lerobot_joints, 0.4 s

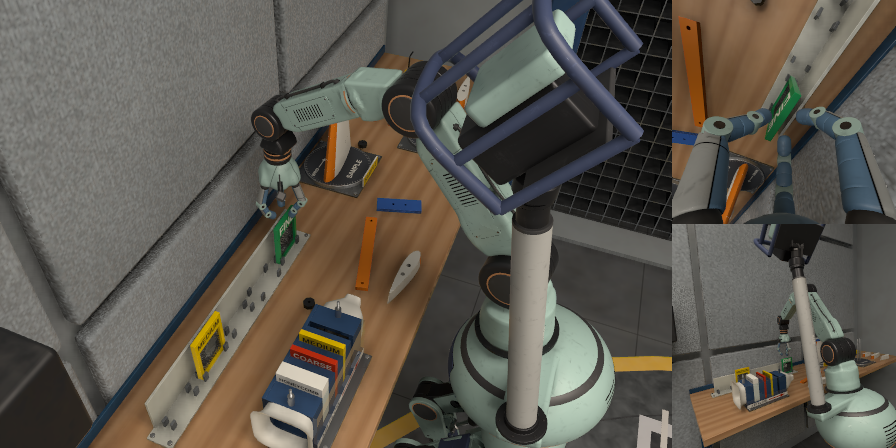R joints 9 23 89 2 58 -9, 506 -77 163, 0 0 -100, 100 -1 0, 33, tips 0 -25 147, 21 12 146, -21 13 147. Torso joints 227. Base. Camera -30 873 1148, 28 -67 -69, -92 -39 0
{"j1.pos": 8.6, "j2.pos": 22.8, "j3.pos": 89.4, "j4.pos": 1.7, "j5.pos": 58.2, "j6.pos": -9.1, "grip.pos": 23, "thumb_x.pos": 0.0, "thumb_y.pos": -24.7, "thumb_z.pos": 146.7, "index_x.pos": 21.0, "index_y.pos": 12.5, "index_z.pos": 146.5, "middle_x.pos": -21.2, "middle_y.pos": 12.7, "middle_z.pos": 146.8, "t1.pos": 226.8, "forward.pos": 0.0, "left.pos": 0.0, "turn_left.pos": 0.0}

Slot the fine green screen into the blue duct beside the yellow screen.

{"j1.pos": 8.4, "j2.pos": 25.8, "j3.pos": 89.8, "j4.pos": 2.4, "j5.pos": 54.6, "j6.pos": -10.2, "grip.pos": 23, "thumb_x.pos": 0.0, "thumb_y.pos": -24.6, "thumb_z.pos": 146.2, "index_x.pos": 21.1, "index_y.pos": 12.4, "index_z.pos": 146.2, "middle_x.pos": -21.1, "middle_y.pos": 12.6, "middle_z.pos": 146.3, "t1.pos": 226.8, "forward.pos": -0.1, "left.pos": -0.1, "turn_left.pos": 0.0}
